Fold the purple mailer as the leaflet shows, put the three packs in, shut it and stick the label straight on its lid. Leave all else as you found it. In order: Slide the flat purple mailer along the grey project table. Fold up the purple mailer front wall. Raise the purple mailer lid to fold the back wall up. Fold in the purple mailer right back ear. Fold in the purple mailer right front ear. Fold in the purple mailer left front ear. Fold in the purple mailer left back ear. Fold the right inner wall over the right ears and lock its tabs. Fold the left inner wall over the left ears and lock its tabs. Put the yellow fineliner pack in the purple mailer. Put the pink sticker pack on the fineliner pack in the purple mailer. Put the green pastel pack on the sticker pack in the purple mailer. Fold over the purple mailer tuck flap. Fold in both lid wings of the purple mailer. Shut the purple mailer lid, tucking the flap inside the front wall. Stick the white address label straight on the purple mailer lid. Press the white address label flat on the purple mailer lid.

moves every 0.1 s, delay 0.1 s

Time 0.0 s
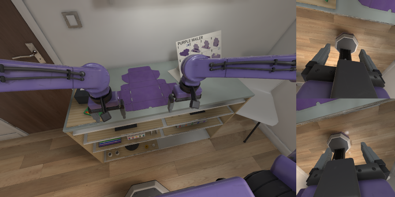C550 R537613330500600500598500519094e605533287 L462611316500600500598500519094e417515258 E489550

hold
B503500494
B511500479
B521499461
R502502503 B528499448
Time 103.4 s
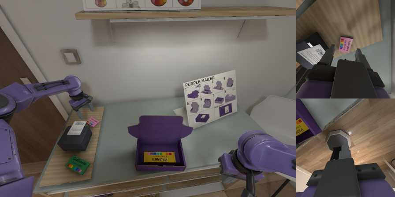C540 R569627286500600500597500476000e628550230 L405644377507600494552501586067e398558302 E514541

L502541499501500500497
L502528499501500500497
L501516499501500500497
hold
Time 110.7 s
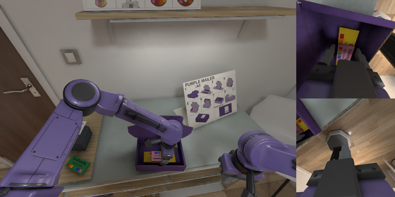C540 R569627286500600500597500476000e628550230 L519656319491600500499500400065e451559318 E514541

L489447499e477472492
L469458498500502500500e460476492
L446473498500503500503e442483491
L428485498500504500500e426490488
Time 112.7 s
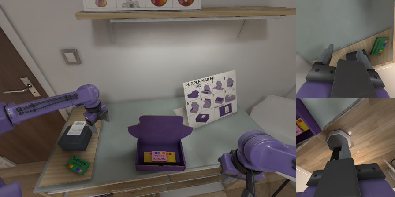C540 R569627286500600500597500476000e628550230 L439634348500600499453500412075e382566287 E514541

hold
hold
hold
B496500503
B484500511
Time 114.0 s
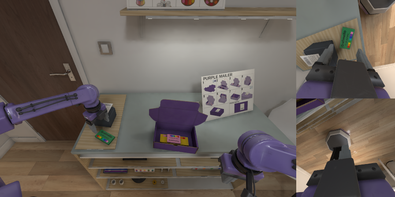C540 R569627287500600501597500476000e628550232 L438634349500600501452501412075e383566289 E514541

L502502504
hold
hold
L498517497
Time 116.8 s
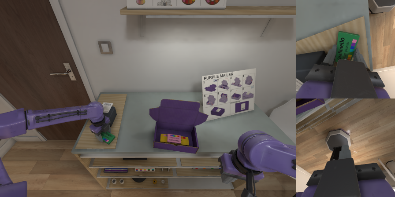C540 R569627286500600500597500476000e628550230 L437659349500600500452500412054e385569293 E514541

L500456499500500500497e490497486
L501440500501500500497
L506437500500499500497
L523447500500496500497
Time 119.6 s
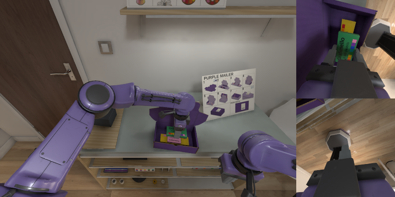C540 R569628286500600500597500476000e628550230 L538641344500600500486500401054e463558315 E514541

L499525500500500500497
L500532500e504518503
L500532500e504519503
L500528500e503518503
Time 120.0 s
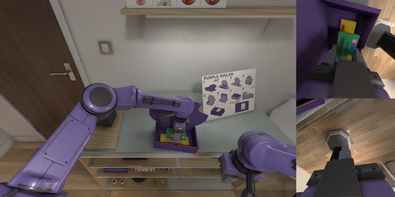C540 R569627286500600500597500476000e628550230 L538645344500600500485500401054e465561316 E514541

L499522500
L500514500
L500507500501500500515
L500503500
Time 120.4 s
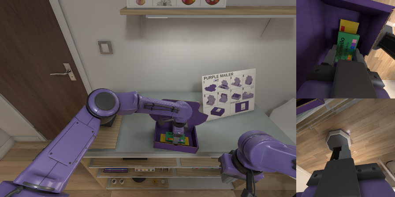C540 R569628286500600500597500476000e628550230 L538654344500600500486500401054e465566316 E514541

hold
hold
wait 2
L500496500
L500482500
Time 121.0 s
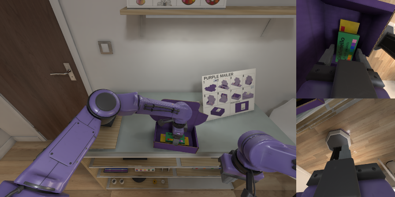C540 R569628286500600500597500476000e628550230 L538655344500600501486501401069e466567316 E514541

L500466500
L500454499
L500453499
L499465499
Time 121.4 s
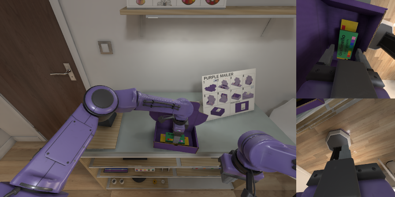C540 R569628286500600500597500476000e628550230 L538647344500600501486501401069e464562316 E514541

hold
hold
hold
hold
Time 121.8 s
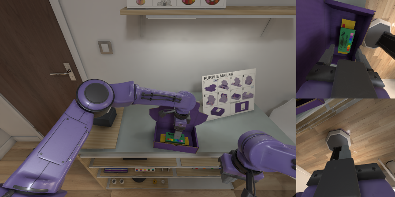C540 R569628286500600500597500476000e628550230 L537638344500600501486501401069e463557315 E514541

R501499503501498500500 L498498499
R504494520503488501500 L484490493499499499500e480492503
R508488540506477501510 L467481487497496498500
R511483557509468501508 L449473488490487495500
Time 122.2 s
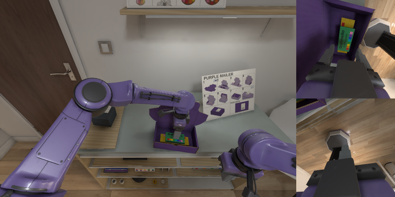C540 R570627289499600502598501482000e627550230 L535637343500600500486500401069e462556315 E514541

R512480564510464501500 L437469493483477492488
R513479566511463502507e498506520 L431467499477467489500e415491498
R513479567511462502513e498508522 L431467502473462488478e414500494
R514479567512462502500 L439468506469459489500
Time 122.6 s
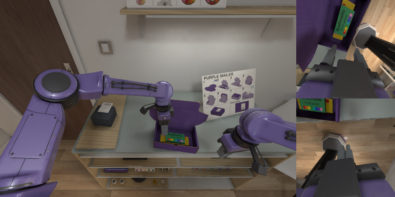C540 R573621306496599509599503515006e626550236 L519629341509599488505488401057e441550316 E514541

R514479567512461502506 L451471510466458491494
R514479566512461502500 L468475516462458493500
R513480565512462502506 L482478521458458495500
R511484562512462502500e490513532 L492481525456458497500
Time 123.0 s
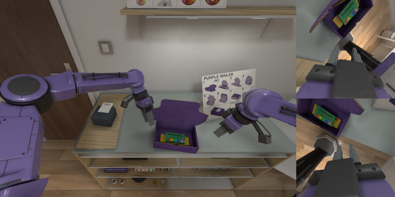C540 R577615327488598517584501554025e625553244 L503620343530588464542454422040e421552313 E514541

R508489557512462502504e489516533 L497482527455458497500
R503495549511462502500e489519531 L499481528455459497500
R499500542512462502500 L499481529455459497500
R496504536512462502500 L499481530455459498500
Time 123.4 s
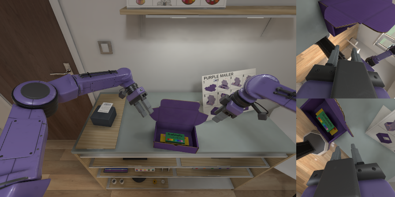C540 R580611346476595521551494586035e621556254 L501612352558561446565425485040e421559315 E514541

R496506532511463502500 L500481530455459498500
R497506523508473501500 L503483528454461498500
R498504513505484501500 L506486524453463497500
L511490518450466496500
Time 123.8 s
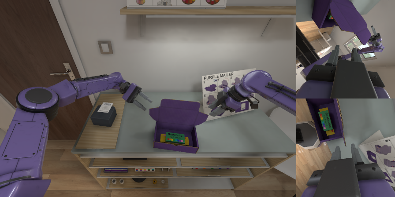C540 R579612355467592520520486597035e617562263 L501607360579537451558430541040e418564316 E514541

L515492512449468495500e479513494
L519494509447470495500e479513493
L519496508450473495500e480509492
L514499506463480496500
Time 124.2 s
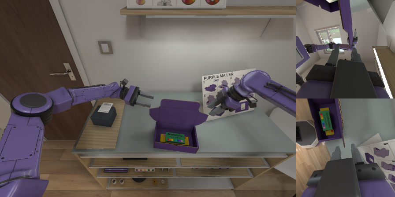C540 R578613357465592520514484598035e617563264 L506604365596508473528471592040e413568314 E514541

hold
L503500501491495499500
hold
hold
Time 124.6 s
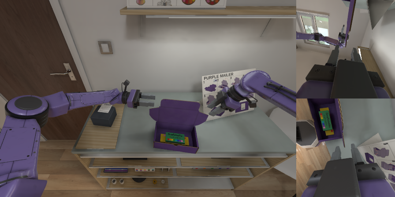C540 R579613357465592520514484598035e617563264 L509604367599500485515495599040e409570313 E514541

hold
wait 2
R496510501496500501500 L512499498500500500500
R492520501491500501500 L524499497499500500497
R488529502487500502500 L535500496498500500500
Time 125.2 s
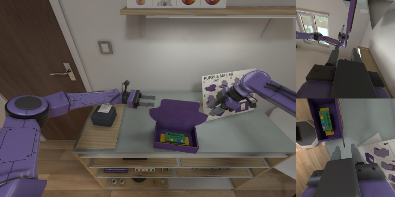C540 R578613357465592520514484598035e617563264 L509604367599500485515495599040e409570313 E514541

R488532503486500502497 L536501497497500500500
R491524502490500502500 L527501497
R494513501494500501480 L515500498499500500475
L506499499
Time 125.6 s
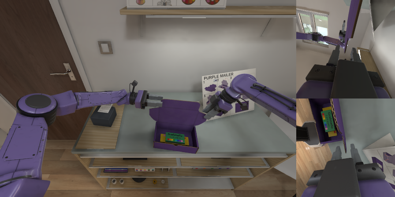C540 R575621357463593508515497599032e611566271 L519604365599500485515498599037e415570315 E514541

hold
hold
R501501500500500500488 L500500500500500500488
hold
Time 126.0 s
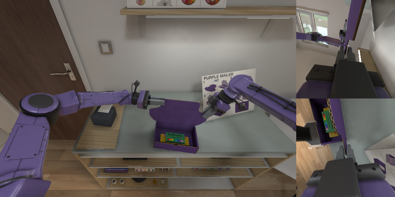C540 R574623358463593505515500599012e610566272 L521604365599500485515498599012e416570316 E514541

L500500499502500500500
L499500496512500498500
L499501492525500496500
L498504487542500494500
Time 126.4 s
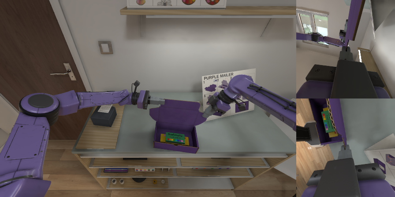C540 R574623358463593505515500599002e610566272 L521604365599500485515497599002e416570316 E514541

L497507484555500492500
L497511483565500490500
L497514484570500489500
L498518487572500489500
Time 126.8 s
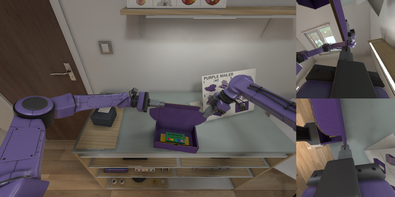C540 R574623358463593506514500599002e610566272 L521606361599500486512447584002e412572314 E514541

L498520490573500489500
L498521494572500490500
L499521498570500490500
L500520501565499490500
